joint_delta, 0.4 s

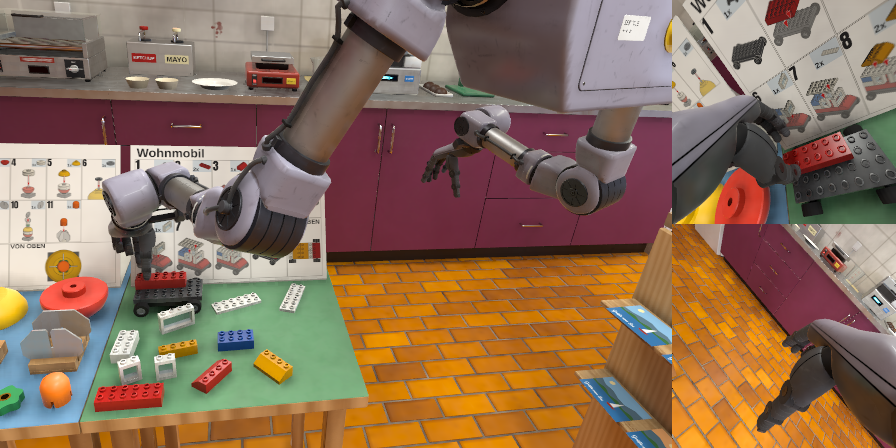R joints 1 9 101 8 -65 2, 490 -317 148, 0 0 -100, 100 0 0, 96, tips 15 -12 123, 26 105 124, 5 106 125, -16 106 122, -40 102 103. L joints 8 24 74 35 -48 -19, 510 442 73, 0 0 -100, -99 13 0, 44, tips 15 -17 125, 23 -76 125, 5 -76 125, -11 -40 66, -27 -38 59. Torso joints 563. Base. Camera -393 584 597, 76 -49 -43, -52 -85 7

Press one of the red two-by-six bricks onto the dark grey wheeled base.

R499501500500500500500 L541531446642454292500t500500500i500500501m500499500r500500500l500500500
